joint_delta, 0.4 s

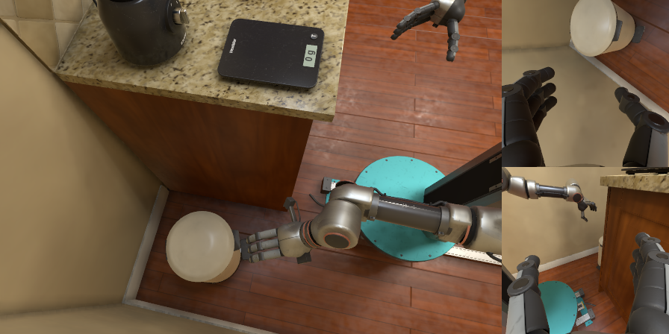R joints -42 10 25 118 105 -84 -9, 220 -238 832, 35 92 -17, 94 -35 4, 126, tips 0 -75 145, 23 74 147, 0 74 147, -23 74 147. L joints -11 -2 -1 91 -23 -48 36, 481 363 679, 55 25 -79, -72 -34 -61, 83, tips 0 51 145, 23 -49 147, 0 -49 147, -23 -49 147. Torso joints 782. Base. Camera 462 455 1477, 14 -34 -93, -96 -28 -5

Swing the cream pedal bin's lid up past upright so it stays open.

R497499502501503498496500 L496499500506498496499499t500500500i500499500m500499500r500499500 B563506439
